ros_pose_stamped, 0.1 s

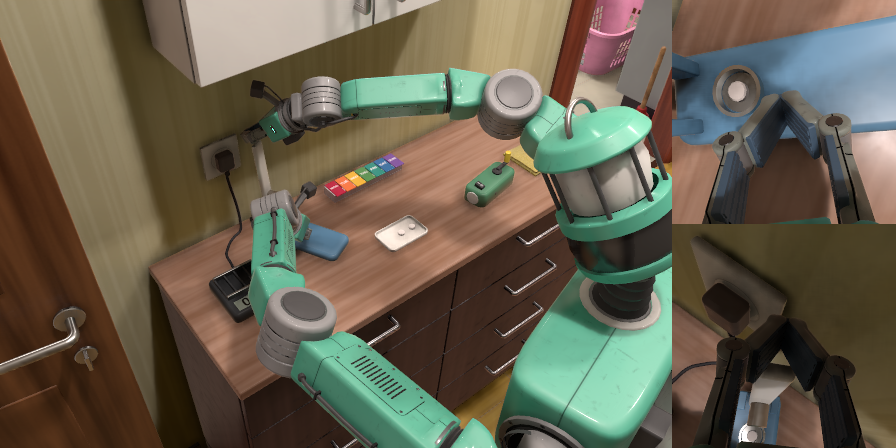R 820 -70 246, 79 17 -59, 21 -98 0, 0. L 697 -74 39, 26 -55 -80, -95 -29 -11, 0. Base. Camera -24 661 1023, 47 -56 -68, -78 -63 -2
right_pose: {position: {x: 0.8197, y: -0.0696, z: 0.2457}, orientation: {x: -0.886, y: -0.094, z: -0.451, w: 0.048}}
right_gripper: {position: 0.0000}
left_pose: {position: {x: 0.6973, y: -0.0735, z: 0.0392}, orientation: {x: 0.750, y: -0.578, z: 0.285, w: 0.146}}
left_gripper: {position: 0.0000}
base: {forward: 0.0000, left: 0.0000, turn_left: 0.000}

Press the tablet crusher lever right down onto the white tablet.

right_pose: {position: {x: 0.8179, y: -0.0703, z: 0.2322}, orientation: {x: -0.886, y: -0.093, z: -0.452, w: 0.048}}
right_gripper: {position: 0.0003}
left_pose: {position: {x: 0.6985, y: -0.0771, z: 0.0204}, orientation: {x: 0.751, y: -0.577, z: 0.287, w: 0.145}}
base: {forward: 0.0002, left: 0.0001, turn_left: 0.000}
